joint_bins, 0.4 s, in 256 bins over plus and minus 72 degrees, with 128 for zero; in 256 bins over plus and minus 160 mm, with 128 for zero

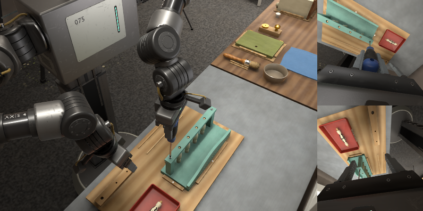R joints 102 44 -104 118 -65 13 69, 459 -209 203, -4 31 -95, -99 -13 0, 84. L joints 122 -16 -125 75 -54 41 24, 529 -66 278, 0 0 -100, 34 -94 0, 32. Torso joints 816. Base. Camera 860 -433 925, -49 47 -74, 71 71 -2

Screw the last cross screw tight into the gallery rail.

128 128 128 128 128 128 128 195 128 127 127 128 129 128 47 0 129 128 128 128
